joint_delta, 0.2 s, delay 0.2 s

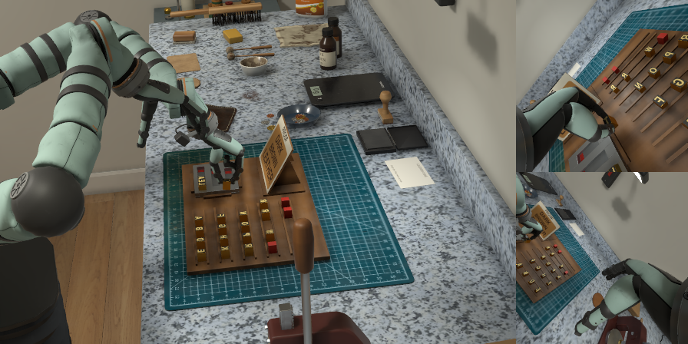R joints 115 84 -60 120 134 -115 103, 419 -207 326, 0 0 -100, 100 0 0, 81, tips 13 -10 103, 18 89 104, 3 90 105. L joints 106 48 -95 96 94 -69 87, 557 65 71, -12 2 -99, -98 18 12, 5, tips 13 -27 104, 13 -50 105, 6 -38 53. Torso joints 238. Base. Camera 261 -1457 952, 20 85 -49, 96 -27 -6

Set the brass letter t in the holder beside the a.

R500500500500500499501500 L483623497580549492434495t501487496i502512495m500500500 B500500500
